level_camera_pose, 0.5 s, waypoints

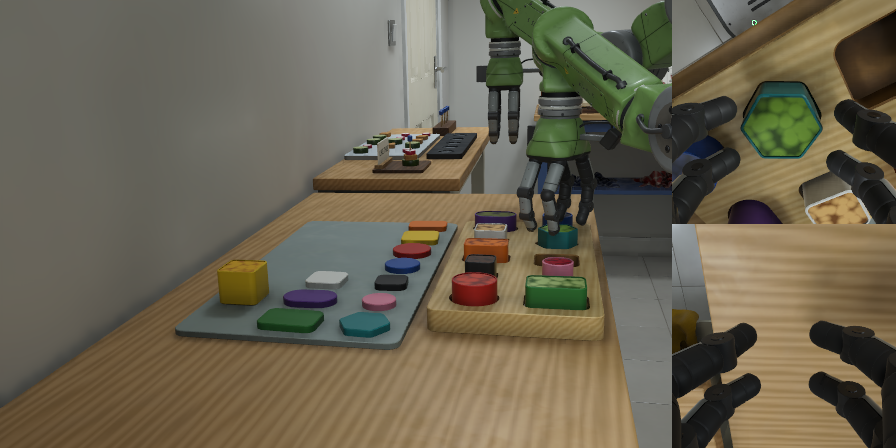R 319 204 1473, 0 100 0, -27 0 -96, 31, tips 18 -24 147, 18 24 146, -18 24 146, -18 -24 146. L 309 275 1071, -1 100 0, -73 -1 -69, 59, tips 18 38 146, 18 -37 147, -18 -37 146, -18 37 146. Base. Camera 342, -1 24 97, 100 5 0
R580551618500600500473500404031t500500500i500500500m500500500r500500500 L577569518499600500427499431059t500500500i500500500m500500500r500500500 B500500500

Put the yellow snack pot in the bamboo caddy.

R580551618500600500473500404032 L554560512499600500434500425077t500508500i500490500m500490500r500510500
